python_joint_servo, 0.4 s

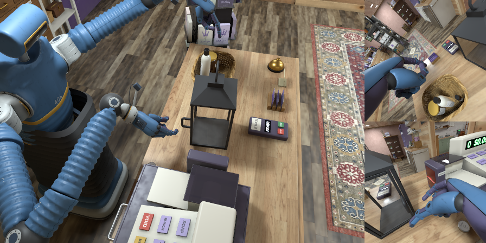R joints 96 48 -69 129 -137 89 -43, 709 -100 151, 53 58 -61, 73 -69 -3, 35, tips 16 5 144, 15 77 142, 6 35 80, -9 32 71. L joints 120 48 -71 96 80 -98 45, 746 283 332, 0 0 -100, -100 0 0, 0, tips 34 -90 107, 30 -118 142, 6 -31 68, -9 -28 61. Torso joints 222. Camera 924 -746 970, -16 63 -76, 97 25 0
right.servo_j([1.683, 0.843, -1.200, 2.260, -2.397, 1.546, -0.751])
right.gripper.move(0.035)
right.move_thumb(0.016, 0.005, 0.144)
right.move_index(0.015, 0.077, 0.142)
right.move_middle(0.006, 0.035, 0.080)
right.move_ring(-0.009, 0.032, 0.071)
left.servo_j([2.094, 0.841, -1.237, 1.680, 1.391, -1.705, 0.794])
left.gripper.move(0.000)
left.move_thumb(0.034, -0.090, 0.107)
left.move_index(0.030, -0.118, 0.142)
left.move_middle(0.006, -0.031, 0.068)
left.move_ring(-0.009, -0.028, 0.061)
torso.move(0.222)

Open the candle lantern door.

right.servo_j([1.654, 0.768, -1.230, 2.214, -2.484, 1.553, -0.694])
right.gripper.move(0.034)
right.move_thumb(0.015, 0.006, 0.144)
right.move_middle(0.007, 0.034, 0.080)
right.move_ring(-0.009, 0.032, 0.070)
left.servo_j([2.094, 0.842, -1.236, 1.682, 1.392, -1.706, 0.795])
left.move_middle(0.006, -0.030, 0.068)
left.move_ring(-0.009, -0.028, 0.062)
